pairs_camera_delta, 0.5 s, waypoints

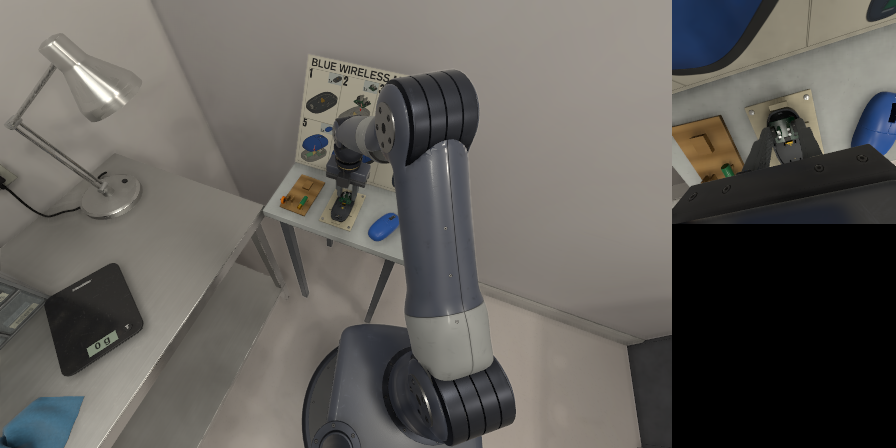R 33 -90 830, 0 54 84, 93 31 -20, 35. Base. Camera 1533, 0 -54 -84

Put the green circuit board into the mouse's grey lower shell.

position x=+0 y=+4 z=+6 rotation rx=+0.3 ry=+0.4 rz=+0.3 grip=-35 | base forward=+0 left=+0 turn_left=+0.0
